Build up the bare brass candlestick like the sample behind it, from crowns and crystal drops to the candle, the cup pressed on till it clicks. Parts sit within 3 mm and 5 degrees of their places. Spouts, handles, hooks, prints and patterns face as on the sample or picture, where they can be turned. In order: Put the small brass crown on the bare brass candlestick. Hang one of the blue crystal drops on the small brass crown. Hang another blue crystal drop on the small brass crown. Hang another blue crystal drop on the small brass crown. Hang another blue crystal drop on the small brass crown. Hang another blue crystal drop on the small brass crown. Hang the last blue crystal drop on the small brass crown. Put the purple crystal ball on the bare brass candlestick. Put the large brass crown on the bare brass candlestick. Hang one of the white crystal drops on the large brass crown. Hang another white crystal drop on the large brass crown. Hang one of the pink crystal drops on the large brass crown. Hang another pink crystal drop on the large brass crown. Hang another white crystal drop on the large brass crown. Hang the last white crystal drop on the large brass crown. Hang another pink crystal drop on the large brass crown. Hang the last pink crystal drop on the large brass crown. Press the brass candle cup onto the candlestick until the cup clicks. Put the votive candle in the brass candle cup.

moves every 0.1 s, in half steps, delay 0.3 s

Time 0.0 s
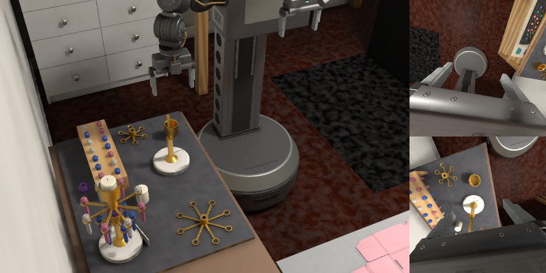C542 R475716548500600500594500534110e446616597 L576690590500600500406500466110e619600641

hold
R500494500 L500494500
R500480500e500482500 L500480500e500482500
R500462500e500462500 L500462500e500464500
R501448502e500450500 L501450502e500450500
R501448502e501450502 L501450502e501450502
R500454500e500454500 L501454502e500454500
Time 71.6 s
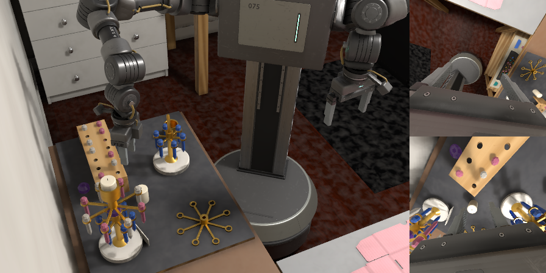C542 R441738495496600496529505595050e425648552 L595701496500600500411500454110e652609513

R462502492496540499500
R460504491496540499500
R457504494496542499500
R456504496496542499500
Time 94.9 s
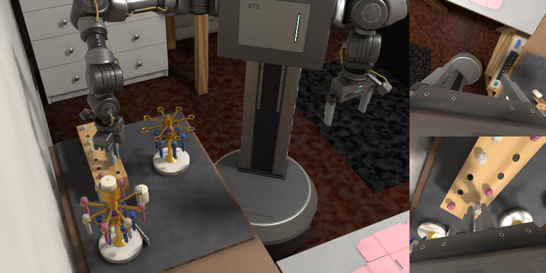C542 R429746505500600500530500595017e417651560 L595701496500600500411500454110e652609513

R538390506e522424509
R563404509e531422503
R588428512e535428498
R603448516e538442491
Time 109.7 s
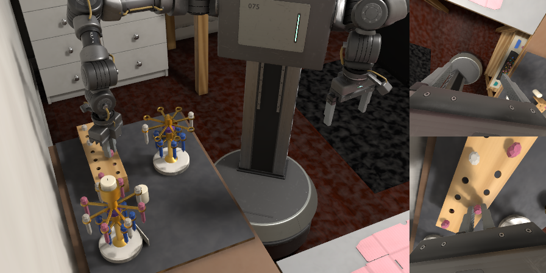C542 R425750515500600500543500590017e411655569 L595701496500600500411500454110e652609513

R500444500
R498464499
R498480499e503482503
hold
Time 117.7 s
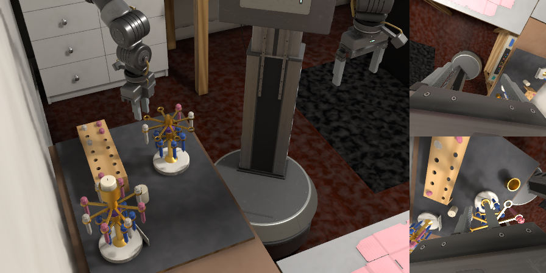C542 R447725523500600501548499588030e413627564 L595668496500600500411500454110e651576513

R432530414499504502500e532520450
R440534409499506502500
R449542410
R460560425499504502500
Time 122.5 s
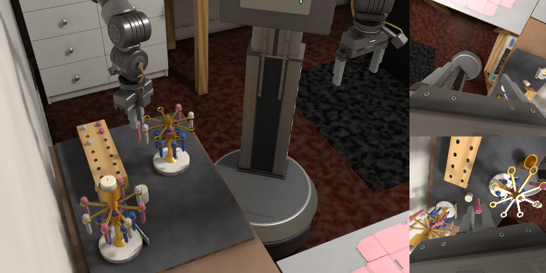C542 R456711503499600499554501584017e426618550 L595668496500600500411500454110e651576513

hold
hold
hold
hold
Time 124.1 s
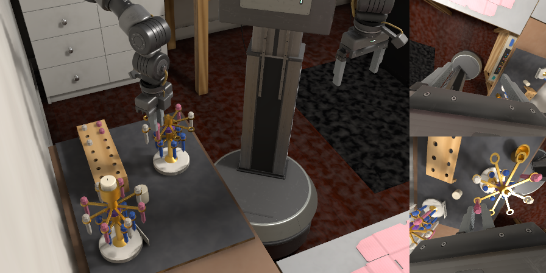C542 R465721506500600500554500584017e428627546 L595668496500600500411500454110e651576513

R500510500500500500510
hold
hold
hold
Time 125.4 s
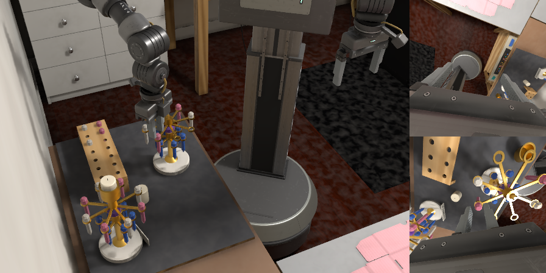C542 R461722506500600500554500584030e425625549 L595669496500600500411500454110e651576513

R385554514e467526541
R391552523e469528542
R395550533e468528546
R398552549e465526553
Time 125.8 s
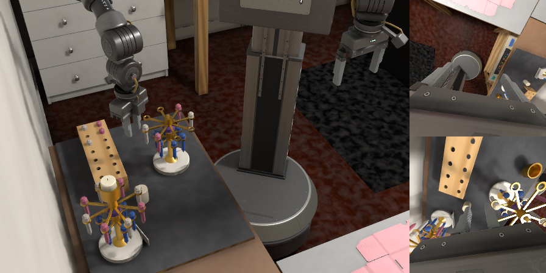C542 R441727508500600500554499584030e417629558 L595668496500600500411500454110e652576513

R405552560e465528557
R412550569e465540570
R423548567e470538568
R443544553e480530546
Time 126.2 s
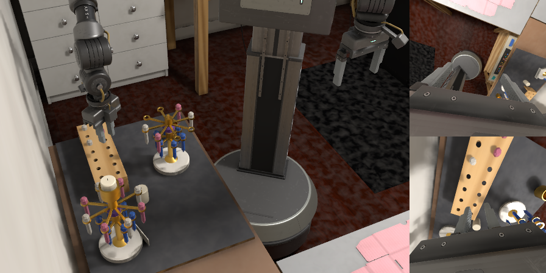C542 R420737516500600500554499584030e411635568 L595668496500600500411500454110e652576513

R467538530
R487526512
hold
hold
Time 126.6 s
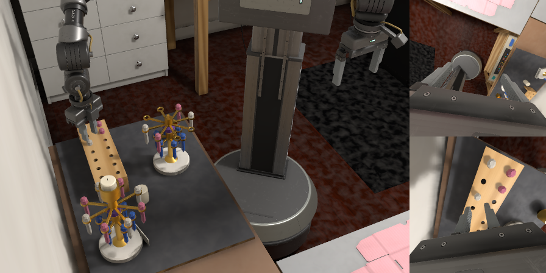C542 R406747528500600500554500584030e406641577 L595668496500600500411500454110e651576513

hold
hold
R500516500
R502530501
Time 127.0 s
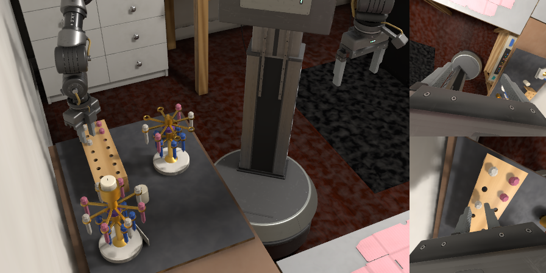C542 R405749528500600500554500584030e406642577 L595668496500600500411500454110e651576513

R502534501
R500522500
R500510500
hold
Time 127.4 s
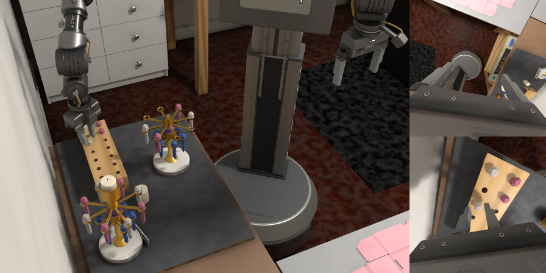C542 R406753529500600500554500584030e407645576 L595668496500600500411500454110e651576513

hold
R500500500500500500479
R500500500
hold
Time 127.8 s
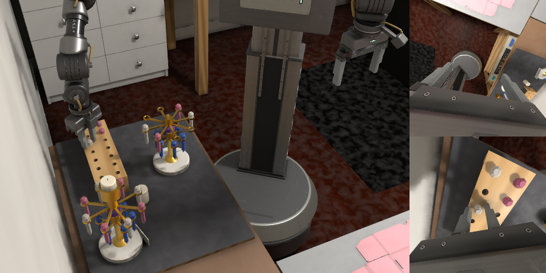C542 R405755529500600500554500584030e407645576 L595668496500600500411500454110e651576513

hold
hold
hold
R500496500
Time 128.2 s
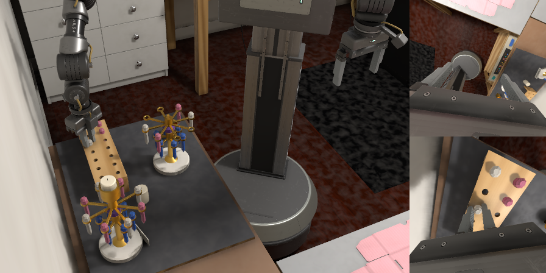C542 R405755529500600500554500584017e407645576 L595668496500600500411500454110e651576513

R500474500
R500446500
R500414500
R503392503500500500500e487438529 Le500502500
R514382503
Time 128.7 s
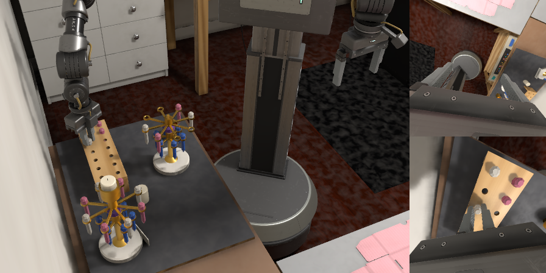C542 R405750528500600500554500584017e407643577 L595668496500600500411500454110e651576513

R528388506
R555408512
R581428518
R603450522
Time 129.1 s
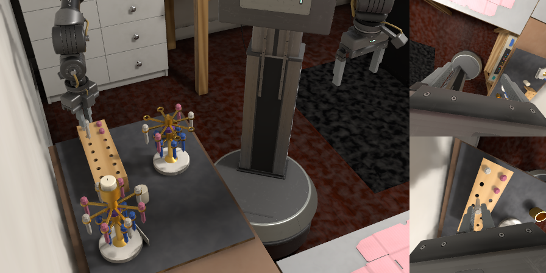C542 R408729529500600499554501584017e404631583 L595668496500600500411500454110e652576513

R611464523e508476486
R616472522
R616472522
R616472522
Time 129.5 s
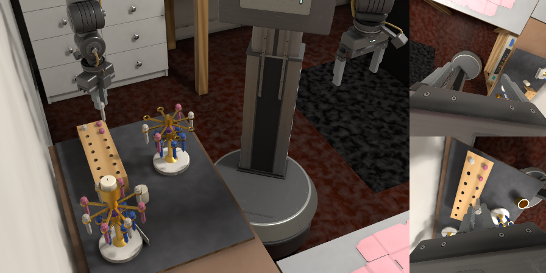C542 R425717533499600499554501584017e404626585 L595668496500600500411500454110e651576513

R615474524e528464444
R612474525e535454436
R607478523e541458430
R579494517
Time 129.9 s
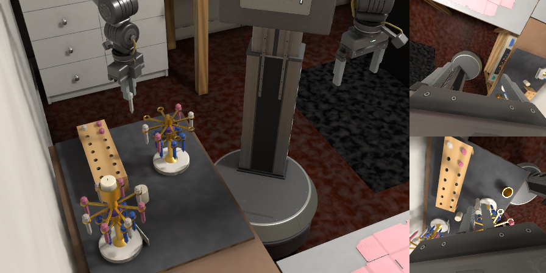C542 R447712537499600499554501584017e408622577 L595668496500600500411500454110e651576513

R550510510
R522514504
hold
hold
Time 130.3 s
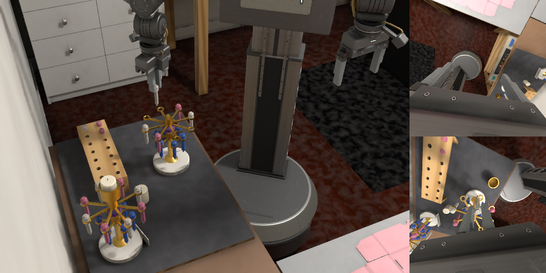C542 R464710540499600500554500584017e414617566 L596668496500600500411500454110e651576513

hold
hold
R502500501
hold
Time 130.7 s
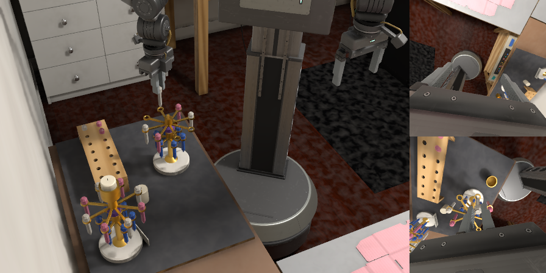C542 R464711541500600500554500584017e415617565 L595668496500600500411500454110e651576513

hold
hold
hold
R497510501
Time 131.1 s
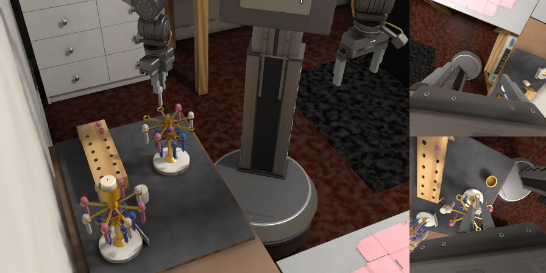C542 R464711541500600500554500584017e415617564 L595668496500600500411500454110e652576513

R496522500
R496532500
R498536499
R501550503
R502562501
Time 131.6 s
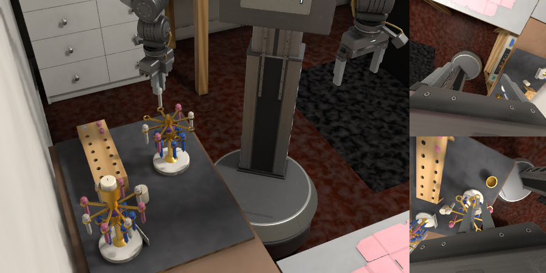C542 R464714541500600500554500584017e414620564 L595668496500600500411500454110e652576513

R502556501
R500538500
R500520500
R500510500500500500510
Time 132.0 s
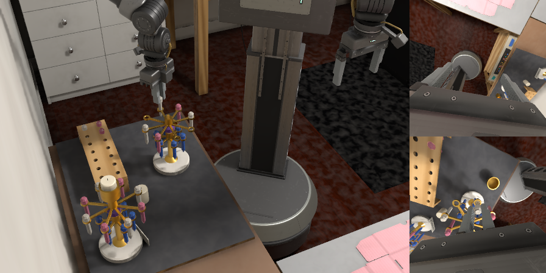C542 R464724541500600500554500584017e414628562 L595668496500600500411500454110e652576513

hold
hold
R500500500
hold
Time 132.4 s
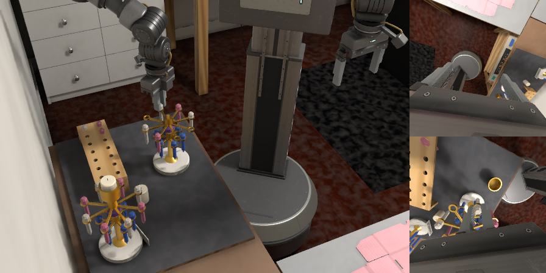C542 R464728541500600500554500584017e415631561 L595668496500600500411500454110e652576513

hold
R499480502
R494464504500500500503e496468511
R469468520500502500500
R438490539500504500500
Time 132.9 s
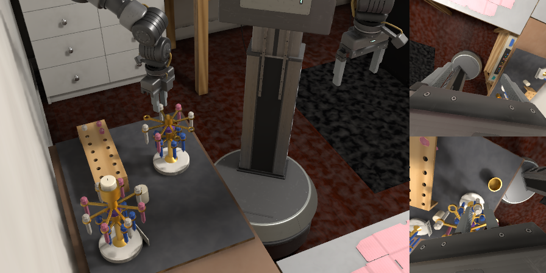C542 R464728541500600500554500584027e414630562 L595668496500600500411500454110e652576513

R411516550500506500500
R396534548500506500500
R389544533500506500500
R385544516500506500500
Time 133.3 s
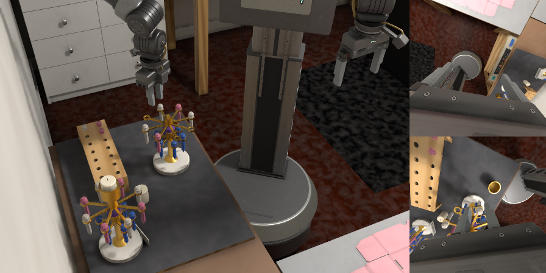C542 R456724545500600500556500583030e407628575 L596669496500600500411500454110e652576513

R385542499499506502500
R386542491499506502500
R383544486499506502500
R384544484500506500500
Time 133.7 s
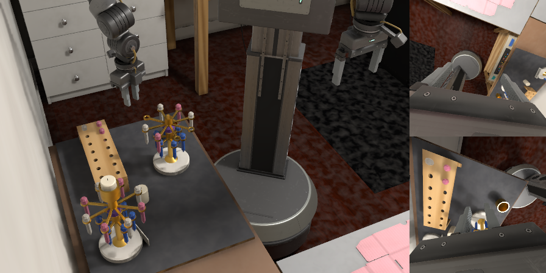C542 R434732551501600500559499581030e401634594 L595668496500600500411500454110e652576513

R386542485500506500500
R392540485499506502500
R421540489
R456538492499504502500
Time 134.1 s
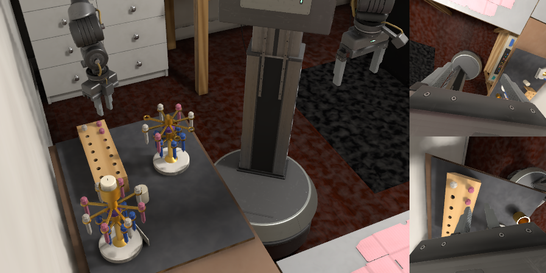C542 R412741549501600500562499578030e400638598 L595668496500600500411500454110e652576513

R484524496
hold
R501500498
hold
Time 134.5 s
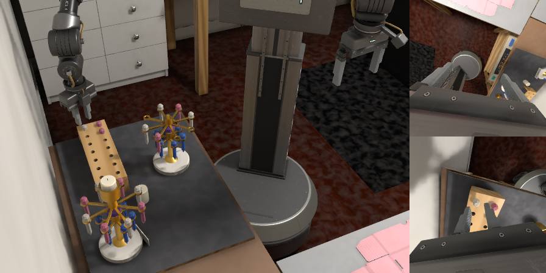C542 R398748547500600500565500576030e401641595 L595668496500600500411500454110e652576513

hold
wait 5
R503516499
R504532500
R504536501
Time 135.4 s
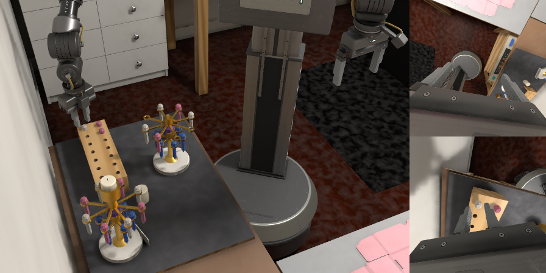C542 R398749547500600500565500576030e401641595 L595668496500600500411500454110e651576513

R502524501
R500510500
R500502500
hold
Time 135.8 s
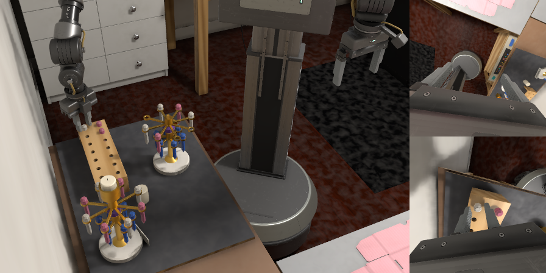C542 R398754547500600500565500576030e402644593 L595668496500600500411500454110e652576513

R500500500500500500479
R500500500
hold
hold
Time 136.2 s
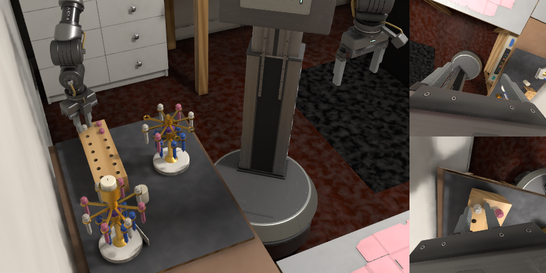C542 R398755547500600500565500576030e402644593 L595668496500600500411500454110e652576513

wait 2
R500496500
R500474500
R500446500
R502414501e492454531
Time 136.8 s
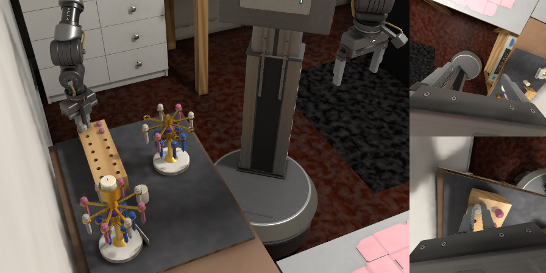C542 R398755547500600500565500576017e402644593 L595668496500600500411500454110e652576513

R504392501
R514382497
R529388492
R555408484
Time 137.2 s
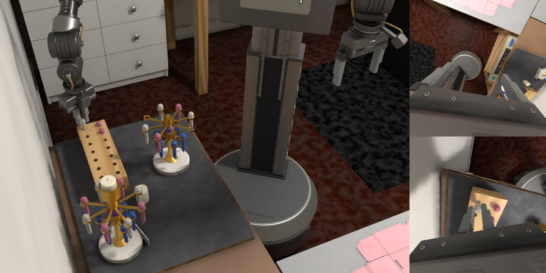C542 R398743547500600500565500576017e400637598 L595668496500600500411500454110e652576513

R580430475
R599454469
R609468466e510476446
R613474468e513476437
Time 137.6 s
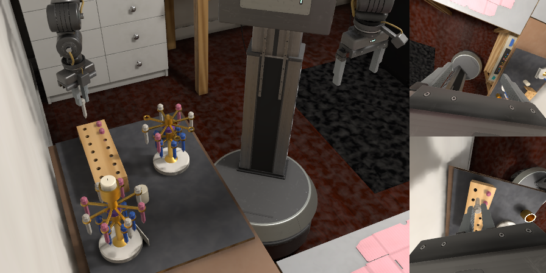C542 R405723545500600500565501576017e400631600 L595668496500600500411500454110e652576513

R613476468e522466425
R613478466e527462418
R610476463e536464411
R607474455e541470409
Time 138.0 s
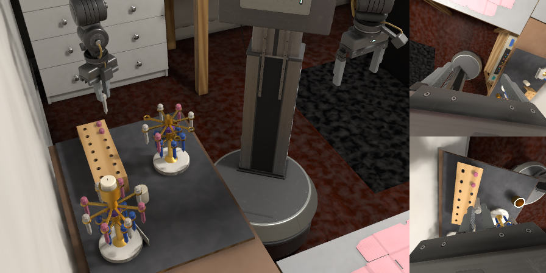C542 R426716538499600500565500576017e403626588 L595668496500600500411500454110e651576513

R603476449e548474407
R599476441e555476405
R595476435e563474406
R591474430e574460411
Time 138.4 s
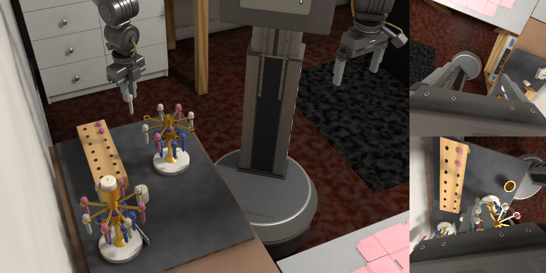C542 R448712531499600500565500576017e411620569 L595668496500600500411500454110e651576513

R588478424e582460413
R583488427e578476423
R577502433e569500432
R549522456e546516453
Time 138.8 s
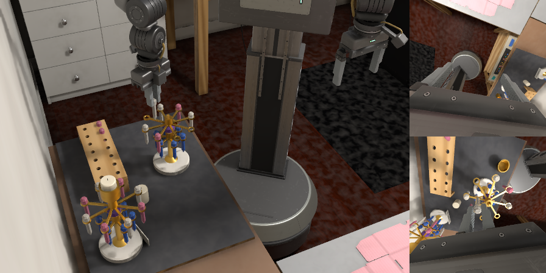C542 R466707518500600500565500576017e426613551 L595668496500600500411500454110e651576513

R523534479e523520474
R504526495e505514491
Re498508499
hold
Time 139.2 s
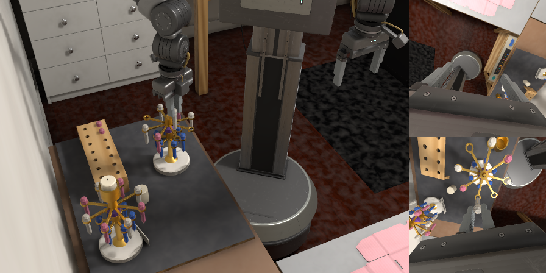C542 R479708506499600501565500576017e436614541 L595668496500600500411500454110e651576513

hold
R500500500
hold
hold
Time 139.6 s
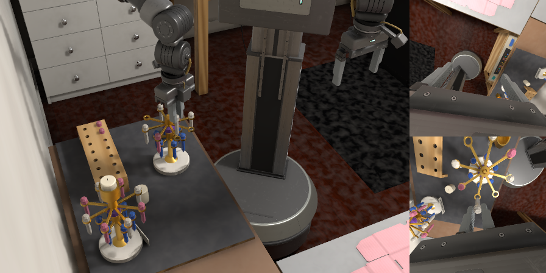C542 R479711506500600500565500576017e436616541 L595668496500600500411500454110e652576513

hold
hold
hold
R500512500
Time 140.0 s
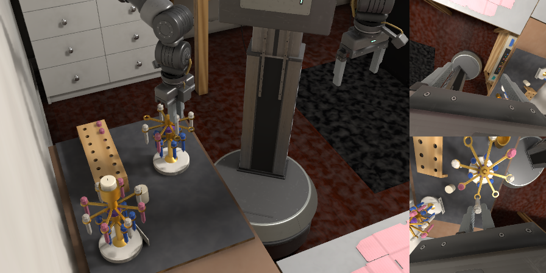C542 R479711506500600500565500576017e436616540 L595668496500600500411500454110e652576513

R500524500
R500534500
R498538499
R498552499
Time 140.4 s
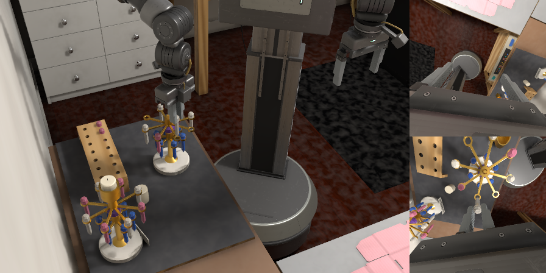C542 R479713506500600500565500576017e436617540 L595668496500600500411500454110e652576513

R500562500
R499554502
R499536502
R500518500
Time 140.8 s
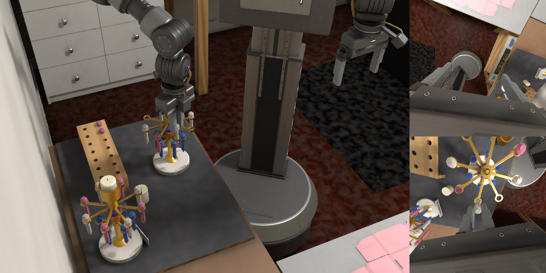C542 R479723506500600500565500576017e437624538 L595668496500600500411500454110e652576513

R500510500498502499510
hold
R500502500500500500500
R500500500
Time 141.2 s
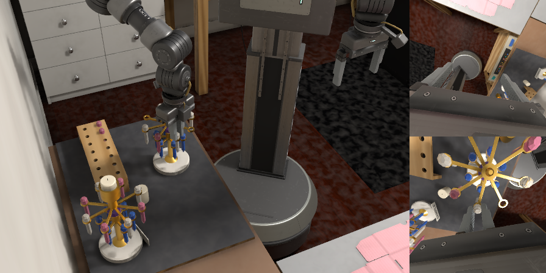C542 R479728506500600500565500576022e437628538 L595668496500600500411500454110e652576513

hold
hold
hold
R500480500e502480501
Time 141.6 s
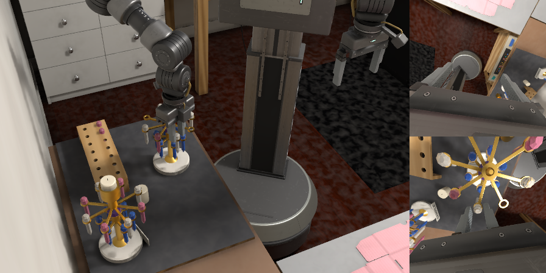C542 R479728506500600500565500576027e437628538 L595668496500600500411500454110e652576513

R497458501500500500503
R487430506500502500500
R471424519500504500500
R445448533500506500500
R420490547500506500500
